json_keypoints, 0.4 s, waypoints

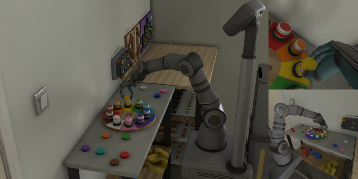R 526 -177 69, 0 0 -100, 96 -28 0, 32, tips 12 17 104, 18 62 105, 3 63 105. Base. Camera -4 1459 952, 26 -86 -44, -96 -27 -4
{"arm": {"points": [526.0, -176.2, 188.8, 501.2, -169.4, 68.7, 551.3, -184.1, 68.9], "thumb": [12.3, 17.3, 104.3], "index": [18.3, 61.5, 105.4], "middle": [3.2, 62.6, 105.1]}, "base": [0.0, 0.0, 0.000]}

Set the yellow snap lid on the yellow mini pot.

{"arm": {"points": [525.9, -177.0, 179.3, 509.1, -171.5, 59.2, 543.9, -181.7, 59.4], "thumb": [13.9, 27.8, 102.3], "index": [17.8, 54.0, 103.9], "middle": [3.2, 58.6, 104.1]}, "base": [0.5, -0.8, 0.001]}
